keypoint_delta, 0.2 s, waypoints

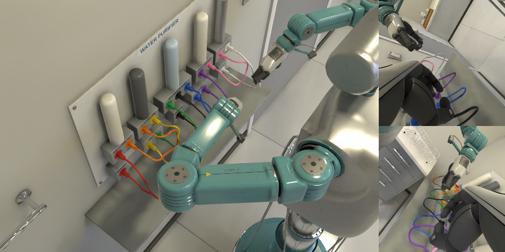R 239 1090 973, -31 95 2, -67 -20 -71, 5, tips 18 33 106, 18 61 108, 6 43 74. L 113 1115 829, -28 94 20, -57 0 -82, 6, tips 18 -32 106, 18 -62 108, 6 -43 74. Base. Camera 2273, 0 81 58, 100 0 0

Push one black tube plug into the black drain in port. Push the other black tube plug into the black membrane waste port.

R507499495503501503497499497t500500500i500500500m500500500 L515499489503500504498500496t500500500i500500500m500500500 B500500500
